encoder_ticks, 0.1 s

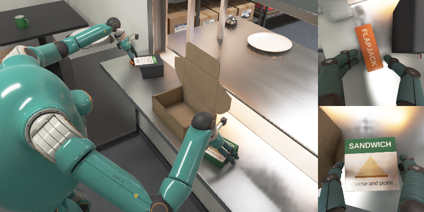R joints 38 58 -13 106 -123 84 -73, 541 -330 925, 47 13 -87, 26 -97 0, 126, tips 0 -75 146, 12 74 147, -12 74 147. L joints 49 58 -14 74 -114 82 -103, 600 430 921, 39 -15 -91, -36 -93 0, 60, tips 0 39 145, 12 -38 146, -12 -38 146. Torso joints 474. Base. Camera -38 -872 1737, 41 67 -62, 85 -52 -1
2479,2702,1906,3249,653,2999,1215,126,0,-75,146,12,74,147,-12,74,147,2607,2710,1891,2889,749,2986,877,60,0,39,145,12,-38,146,-12,-38,146,474,0,0,2048

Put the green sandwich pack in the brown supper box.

2480,2703,1906,3250,653,2999,1216,122,0,-70,146,12,69,147,-12,69,147,2606,2709,1891,2888,750,2986,876,50,0,35,145,12,-33,146,-12,-34,146,474,0,0,2048
